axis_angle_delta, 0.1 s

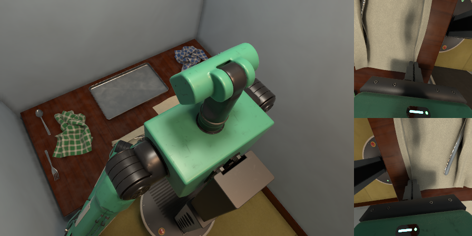R 283 -3 813, 0 0 -100, 100 0 0, 2. L 284 201 813, 0 -1 -100, -100 1 0, 2. Base. Camera -109 282 1996, 36 -34 -87, -57 -82 9

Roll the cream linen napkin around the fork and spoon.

right position: 0.0 0.0 -0.3; rotation: -0.50 -0.84 -0.21 0.2; gripper: 0.0
left position: 0.0 0.1 -0.2; rotation: -0.97 0.24 0.02 0.2; gripper: 0.0
base: 0.0 0.0 0.0
